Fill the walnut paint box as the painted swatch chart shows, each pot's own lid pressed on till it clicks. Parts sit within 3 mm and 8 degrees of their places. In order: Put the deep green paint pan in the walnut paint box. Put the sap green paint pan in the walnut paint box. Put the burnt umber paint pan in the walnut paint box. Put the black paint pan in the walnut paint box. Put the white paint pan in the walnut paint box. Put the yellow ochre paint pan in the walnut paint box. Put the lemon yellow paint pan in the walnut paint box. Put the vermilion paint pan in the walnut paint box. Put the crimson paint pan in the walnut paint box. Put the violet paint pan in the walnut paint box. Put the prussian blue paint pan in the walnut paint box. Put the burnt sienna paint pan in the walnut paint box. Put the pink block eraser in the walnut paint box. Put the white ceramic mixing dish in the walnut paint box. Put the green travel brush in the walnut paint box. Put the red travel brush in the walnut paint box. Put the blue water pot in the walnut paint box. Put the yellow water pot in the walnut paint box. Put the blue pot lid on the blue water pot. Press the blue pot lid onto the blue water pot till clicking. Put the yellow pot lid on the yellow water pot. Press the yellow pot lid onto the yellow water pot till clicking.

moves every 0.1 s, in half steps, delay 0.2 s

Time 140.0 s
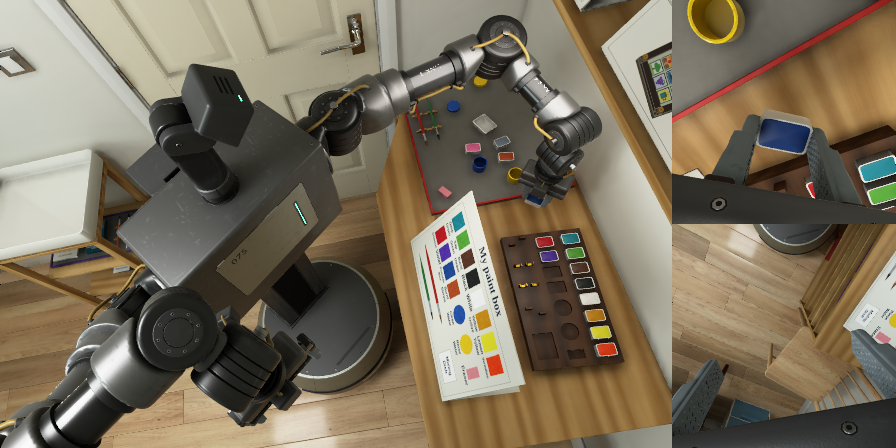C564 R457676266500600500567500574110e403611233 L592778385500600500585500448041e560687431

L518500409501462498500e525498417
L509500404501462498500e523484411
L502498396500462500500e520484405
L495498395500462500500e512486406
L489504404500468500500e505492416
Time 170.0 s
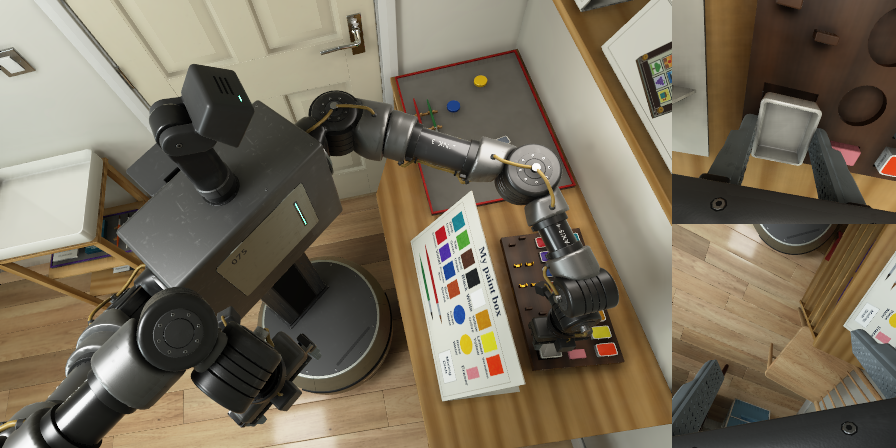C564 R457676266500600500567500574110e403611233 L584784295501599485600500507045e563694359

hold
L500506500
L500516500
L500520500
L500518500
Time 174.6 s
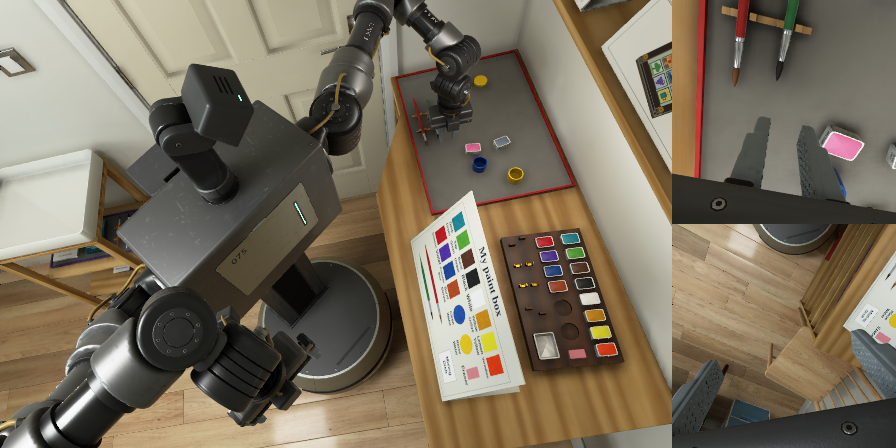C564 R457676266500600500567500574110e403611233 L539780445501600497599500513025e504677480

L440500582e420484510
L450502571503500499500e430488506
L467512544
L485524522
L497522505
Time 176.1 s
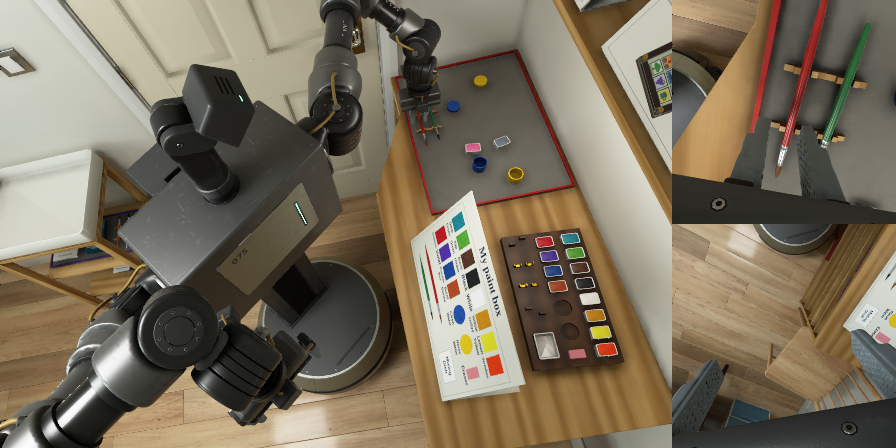C564 R457676266500600500567500574110e403611233 L522782462501600500599499514025e479674484

L483514456e521518499
L493512479499500502500e513514500
L496506494
hold
hold
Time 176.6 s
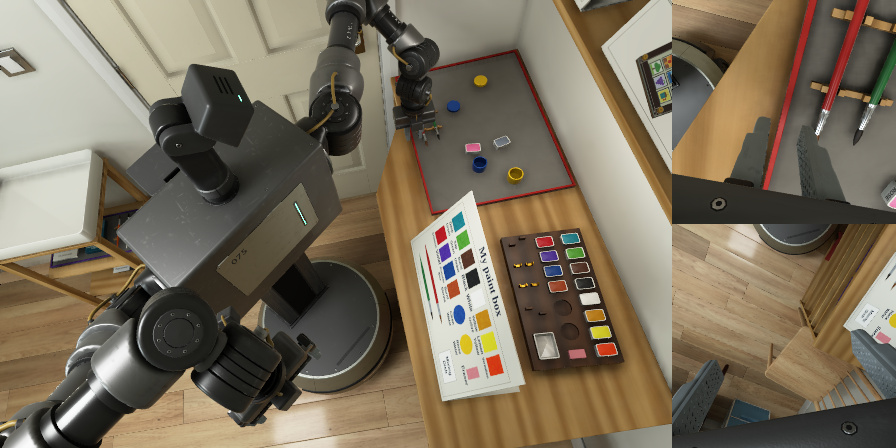C564 R457675266500600500567500574110e403611233 L518784450500600500599500514025e483677484

hold
hold
L509482509
L520466523
L541470549500498500500
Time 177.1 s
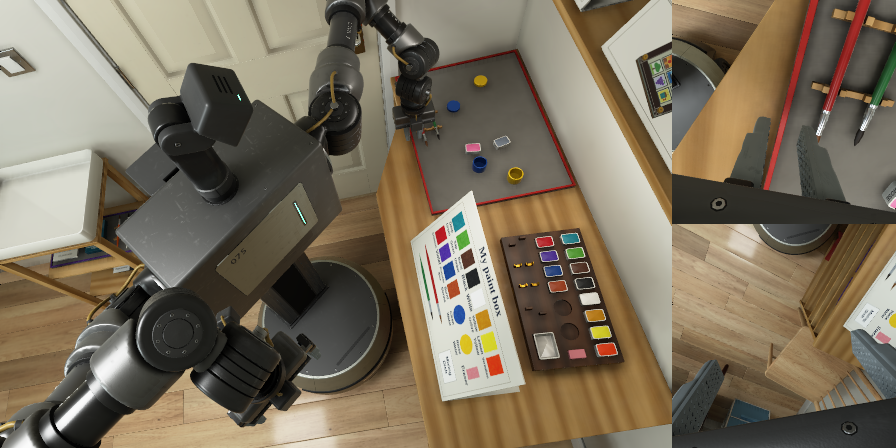C564 R457676266500600500567500574110e403611233 L517784450500600500599500514025e483677485

L560488569e510490498
L569498578e519502498
L563504571e523506498
L542516547
L517526519
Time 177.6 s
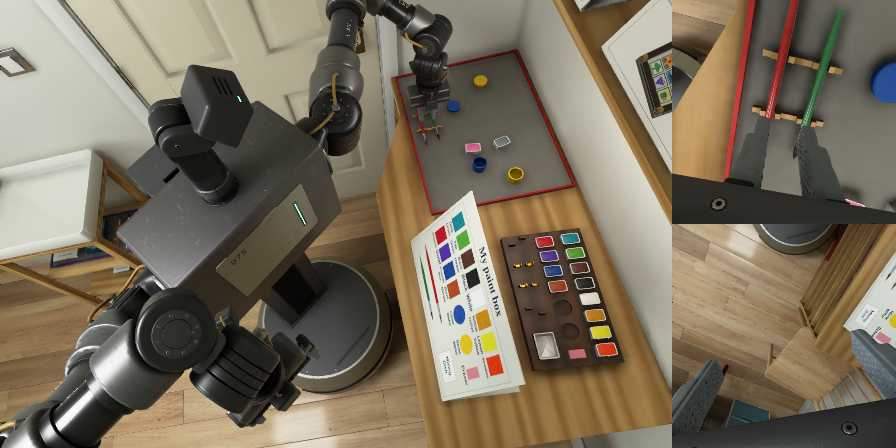C564 R457676266500600500567500574110e403611233 L530779465500600500599500515025e485673484

L502520505
hold
hold
hold
L502518501
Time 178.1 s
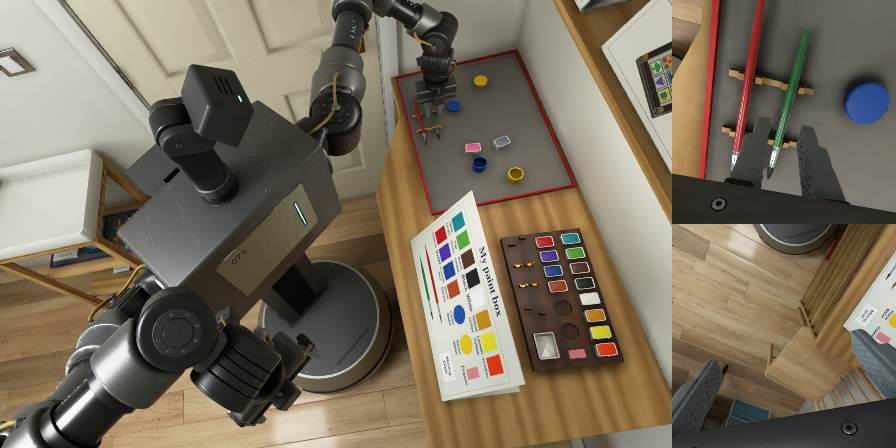C564 R457676266500600500567500574110e403611233 L534783469500600500599500515025e488675484

L500536500
L500540500500498500500
L500534500
L499520502
hold
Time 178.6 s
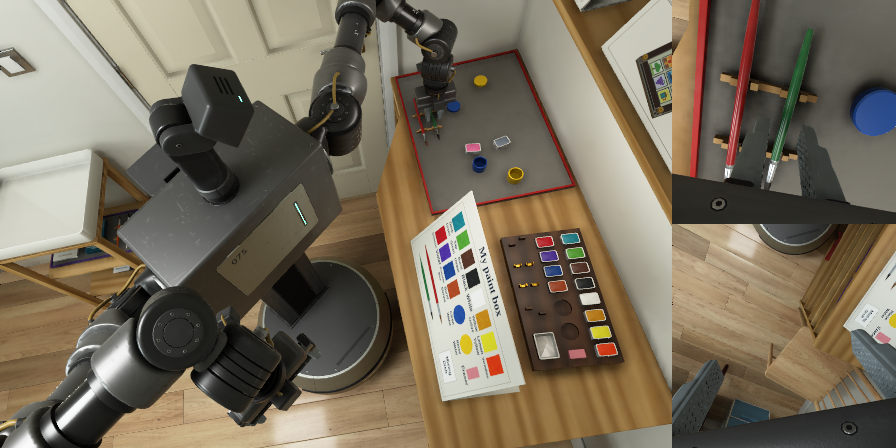C564 R457676266500600500567500574110e403611233 L534790469500600500599500515025e490678484

hold
L499498497501500498495
hold
hold
hold
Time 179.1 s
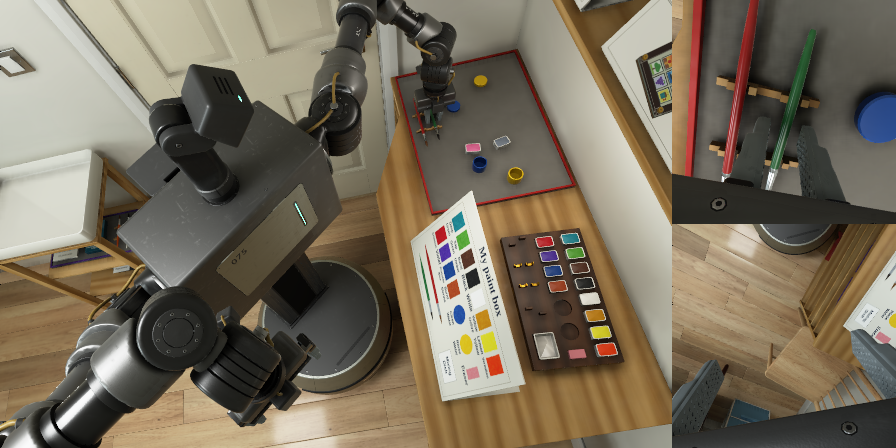C564 R457676266500600500567500574110e403611233 L534791469500600500599500516025e491680483

L500500500500500500495
hold
L500500500500500500495
hold
L500500500500500500497
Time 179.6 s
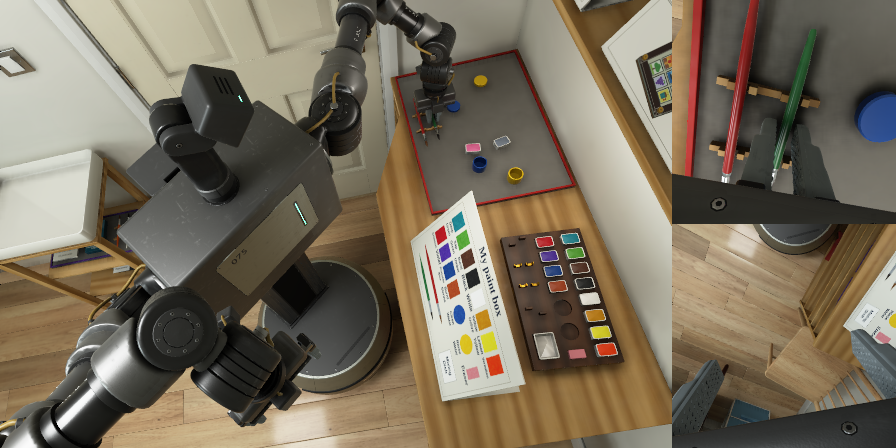C564 R457676266500600500567500574110e403611233 L534792469501600500599499516010e491680484

hold
hold
hold
L502472496499500502497
L507446490e491476500
L528440465500502500500
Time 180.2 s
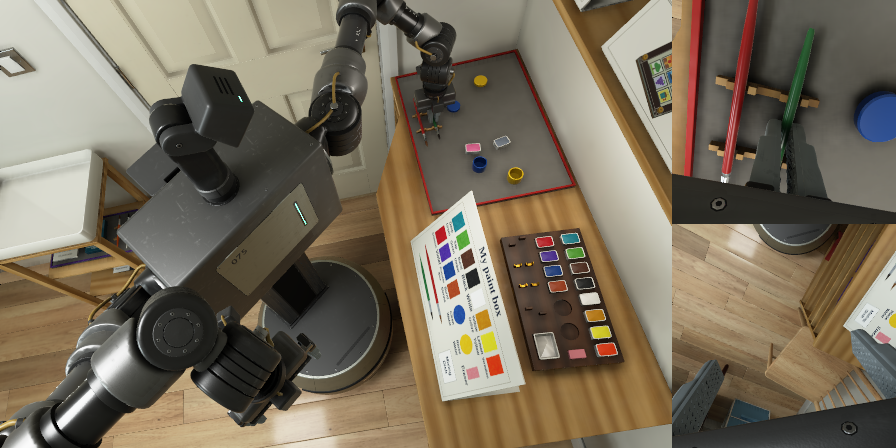C564 R457676266500600500567500574110e403611233 L534791469500600500599500516007e491680484

L550452438
L567472417
L571490408500502500500
L569500404e598520468
L563502402500502500500e596526462
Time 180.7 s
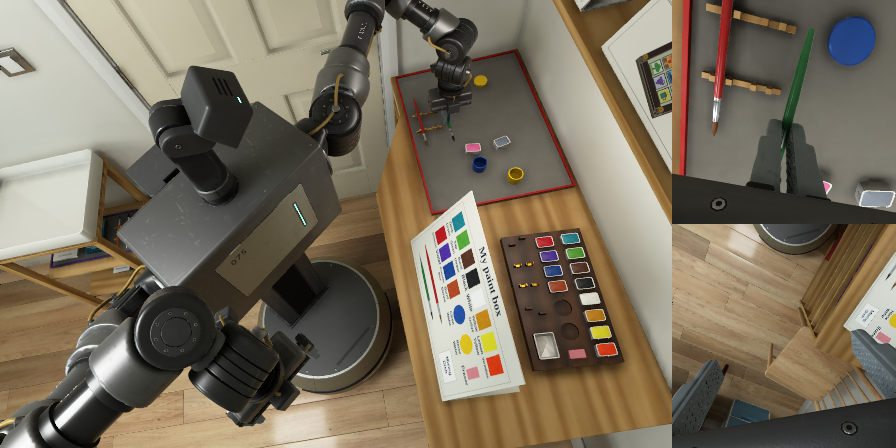C564 R457676266500600500567500574110e403611233 L545780456500600500599500515007e498676482

L560500400500502500500e598522454
L557500397e596524449
L553498397500502500500
L550500393
L545500393500502500500
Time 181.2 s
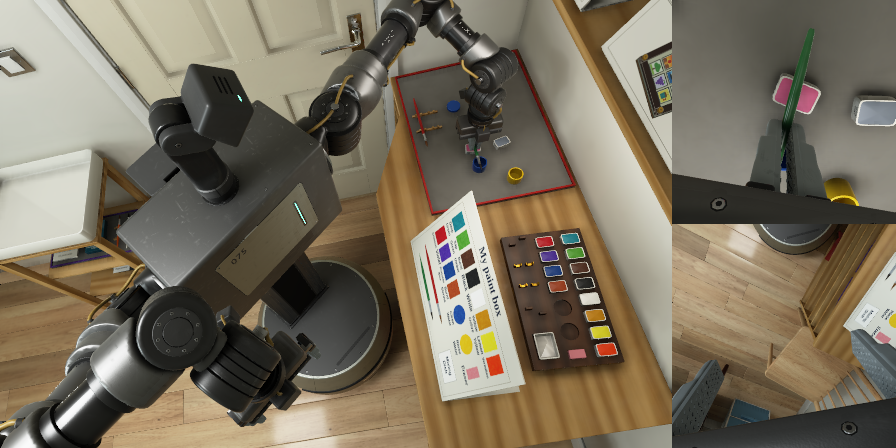C564 R457676266500600500567500574110e403611233 L560780431500600500599500513007e523681472

L542500391500504500500
L536500389
L532500389
L528500387500502500500
L525500385
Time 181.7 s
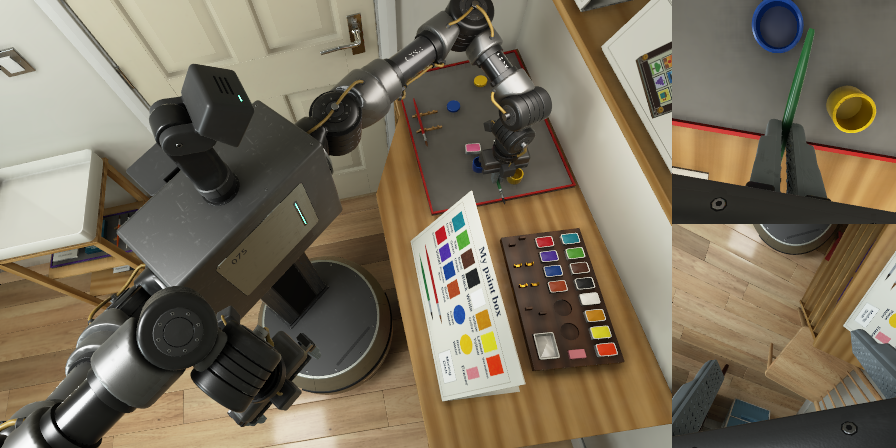C564 R457676266500600500567500574110e403611233 L571780403500600500599500511007e545685453

L518500384498502499500e558504404
L514500384498502499500e551504400
L511498385
L506500383500502500500
L503502384500504500500e533498391
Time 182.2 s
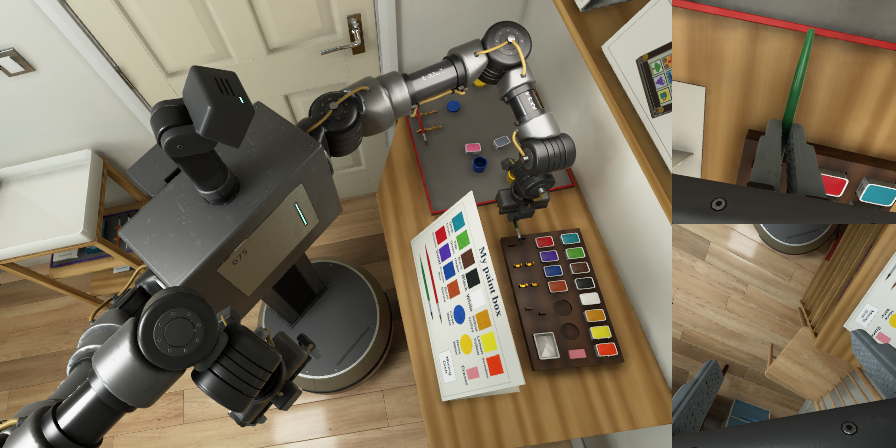C564 R457675266500600500567500574110e403611233 L577780373500600500600500509007e560688429

L501500385e528490387
L498498394e518492400
L495500409
L495514442
L497526474500502500500
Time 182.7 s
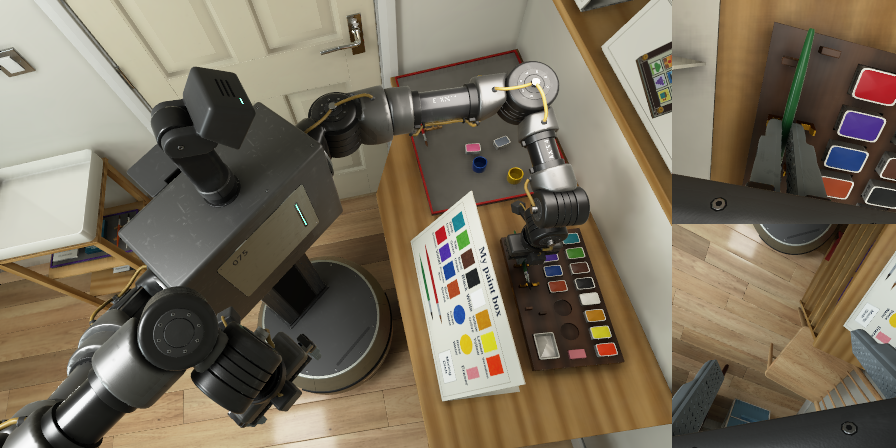C564 R457676266500600500567500574110e403612234 L577780344500600500600500507007e568688402

L500522496
hold
hold
L498498499
Re504494493
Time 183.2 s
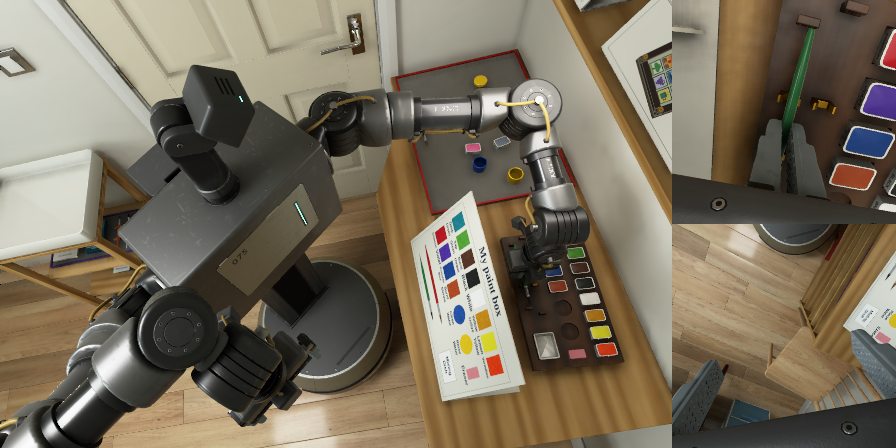C564 R457676266500600500567500574110e403611233 L577784339500600500600500506007e569690393

L496506498
L496514498500498500500
L497520501
L500516500
hold
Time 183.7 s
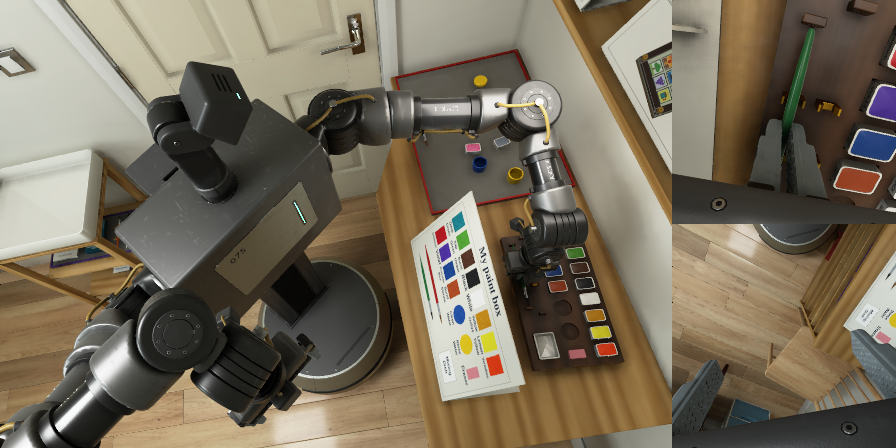C564 R457676266500600500567500574110e403610232 L576786338500600500600500507007e569691393

hold
hold
hold
L498502499500500500510
hold
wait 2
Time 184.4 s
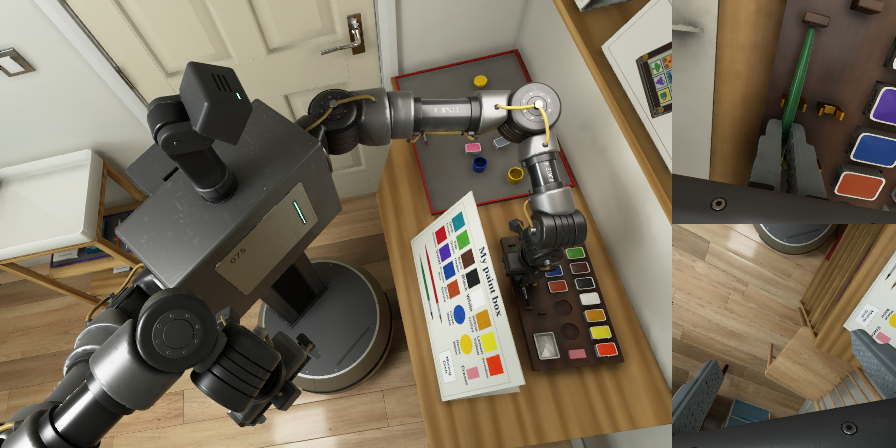C564 R457676266500600500567500574110e403610232 L576787339500600500600500507007e568692392

L500486504500502500500
L500460509500506500500
L501452525500514500508
L500466547500528500500
L500484564500538500500
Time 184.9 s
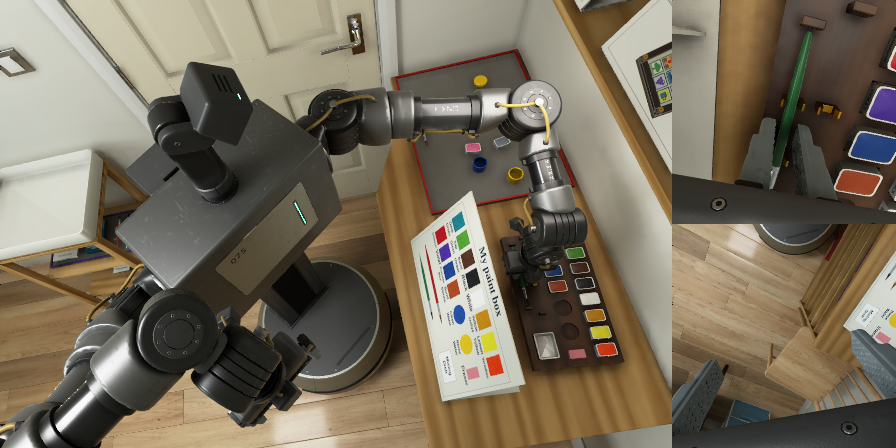C564 R457676266500600500567500574110e403610232 L576784339500600500600500505017e569690394

L499496571500540500500
L497500570499540502500
L495500569499540502500
L494498568500542500500
L492500567500542500500
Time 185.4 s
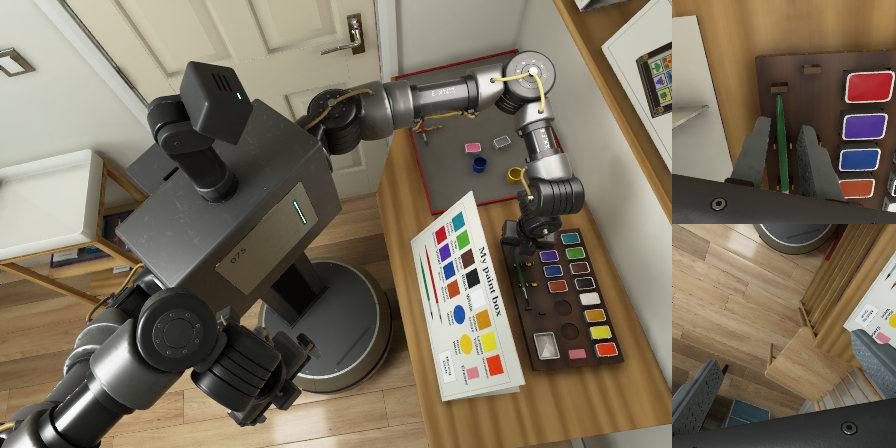C564 R457676266500600500567500574110e403611232 L576780354500600500597500476025e567686409

L492500567500540500500
L493500565500540500500
L491500565500540500500
L488500565502542501500
L486500565502540501500
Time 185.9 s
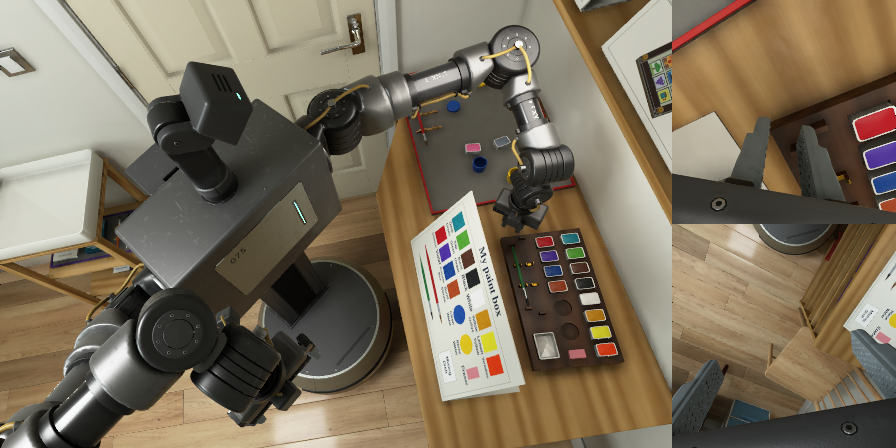C564 R457676266500600500567500574110e403611232 L574780371500600500582500442025e562685425

L485500564500540500500
L485500564500540500500
L485500564500542500500
L484498561500540500500
L482498560500540500500
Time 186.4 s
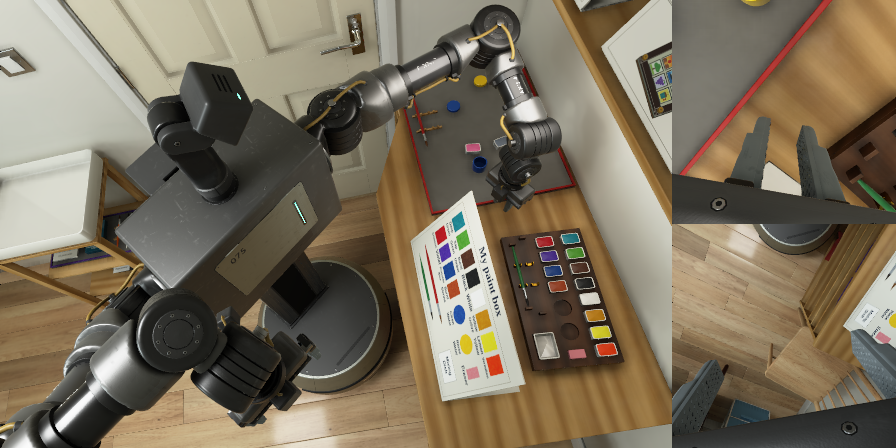C564 R457676266500600500567500574110e403611232 L571780388500600500556500417025e555685440

L479500561500540500500
L477500560500540500500
L477500560500542500500
L477498560500542500500
L476500559500540500500e449500546
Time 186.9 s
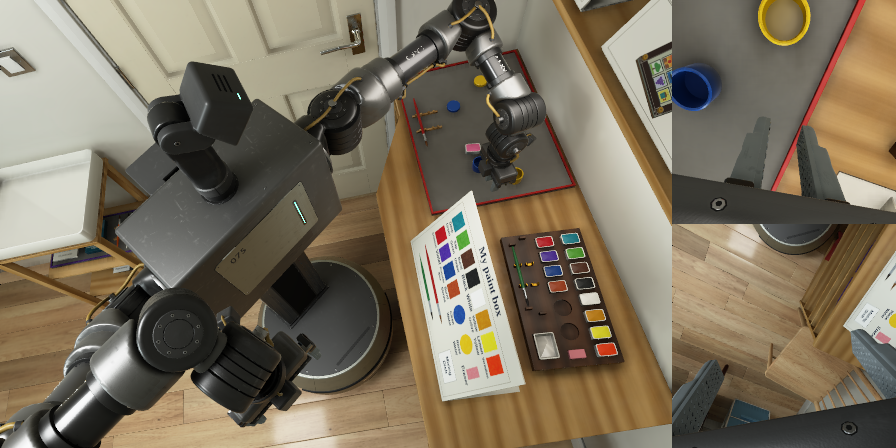C564 R457676266500600500567500574110e403611232 L566780404500600500523500403025e545684454

L473500560500540500500e445504544
L471500559500540500500
L472498558500542500500
L469500558502542501500
L468500556500540500500
